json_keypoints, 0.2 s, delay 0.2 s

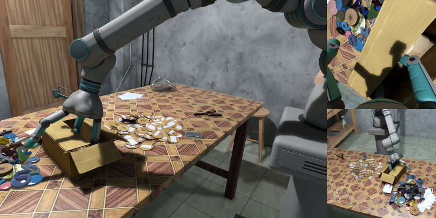R 672 355 49, 10 33 -94, -26 -90 -34, 102, tips 0 -122 167, 30 8 178, -29 6 177. Camera 136 779 412, 46 -83 -33, -86 -50 7
{"arm": {"points": [660.3, 315.1, 162.1, 687.9, 409.6, 70.4, 655.7, 300.0, 28.5], "thumb": [0.0, -121.9, 166.7], "index": [29.5, 8.3, 177.5], "middle": [-28.7, 6.2, 176.9]}}

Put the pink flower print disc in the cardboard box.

{"arm": {"points": [661.8, 321.5, 152.3, 687.8, 410.3, 59.2, 659.9, 314.8, 21.2], "thumb": [0.0, -122.7, 166.2], "index": [8.5, 5.2, 168.0], "middle": [-7.2, 4.4, 167.5]}}
